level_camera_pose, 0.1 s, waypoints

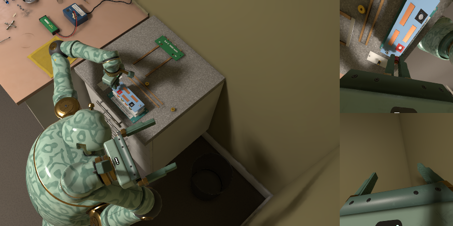R 8 763 300, 90 -10 42, 43 2 -90, 110. L -199 1408 849, 0 100 1, -48 1 -87, 11. Base. Camera 1508, 4 89 45, 100 -4 0
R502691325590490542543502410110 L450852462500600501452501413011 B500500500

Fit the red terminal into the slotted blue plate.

L453853460500600500431500427008 B500500501
